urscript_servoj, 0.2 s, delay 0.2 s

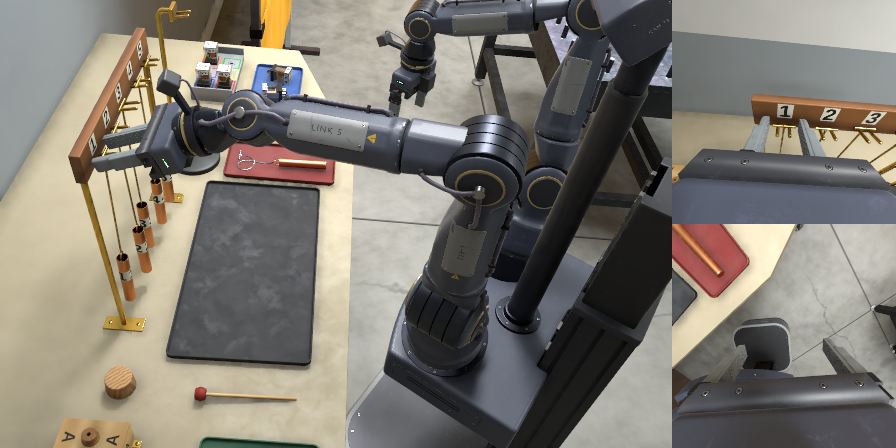R joints -24 8 -14 104 -19 73 16, 391 -212 154, 0 0 -100, 0 -100 0, 110. L joints 91 -13 73 93 -50 22 47, 533 447 375, 78 51 -36, 55 -84 0, 41. Torso joints 399. Camera -98 844 966, 36 -60 -72, -81 -58 8
servoj([-0.4262, 0.1457, -0.2488, 1.8143, -0.3239, 1.2675, 0.2878]) # right
rq_move(0) # right
servoj([1.5855, -0.2346, 1.2750, 1.6296, -0.8711, 0.3857, 0.8254]) # left
rq_move(160) # left
set_torso([0.399])

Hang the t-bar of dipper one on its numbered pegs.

servoj([1.1675, -0.4072, 0.8537, 1.8171, -0.7084, 0.3657, 0.7364]) # left
rq_move(67) # left
